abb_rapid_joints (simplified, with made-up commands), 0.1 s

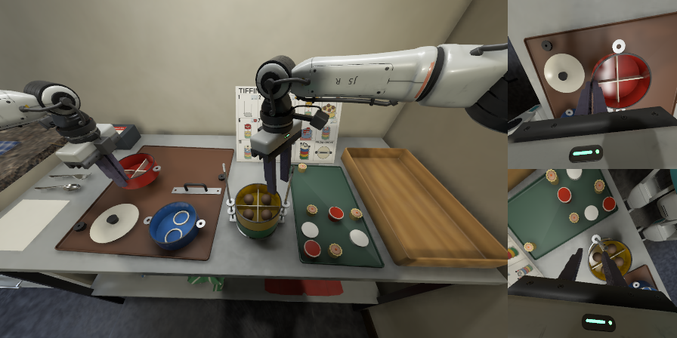R joints 107 16 -104 86 -71 90 19, 450 -67 150, -9 -10 -99, -74 67 0, 47. L joints 105 61 -111 84 -82 83 -72, 498 409 102, 0 0 -100, 100 -6 0, 5. Torso joints 382. Base. Head 0 45. Camera 151 0 503, 71 0 -71, 0 -100 0
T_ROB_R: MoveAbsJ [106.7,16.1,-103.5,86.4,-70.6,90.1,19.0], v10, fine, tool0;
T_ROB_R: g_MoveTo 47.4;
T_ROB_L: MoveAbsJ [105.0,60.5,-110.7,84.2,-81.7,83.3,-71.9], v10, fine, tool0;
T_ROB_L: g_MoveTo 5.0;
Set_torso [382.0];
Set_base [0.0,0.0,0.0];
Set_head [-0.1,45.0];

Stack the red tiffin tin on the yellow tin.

T_ROB_R: MoveAbsJ [106.8,22.3,-104.2,86.4,-72.5,89.3,14.0], v300, fine, tool0;
T_ROB_L: MoveAbsJ [108.1,56.1,-110.7,86.3,-79.5,85.3,-65.8], v300, fine, tool0;
T_ROB_L: g_MoveTo 0.0;
